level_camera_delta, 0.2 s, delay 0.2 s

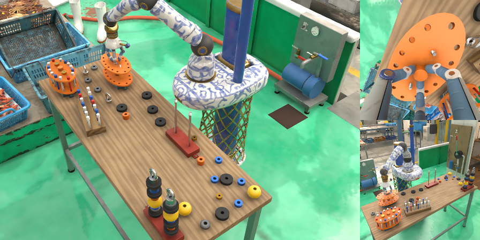R -351 1177 1812, 1 100 1, -81 1 -59, 23, tips 0 -18 146, 18 11 146, -17 10 146. Base. Camera 1326, 1 67 74, 100 -1 0

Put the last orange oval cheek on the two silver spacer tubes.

R500502500500500500505t500497501i502502500m498502501 B500500500
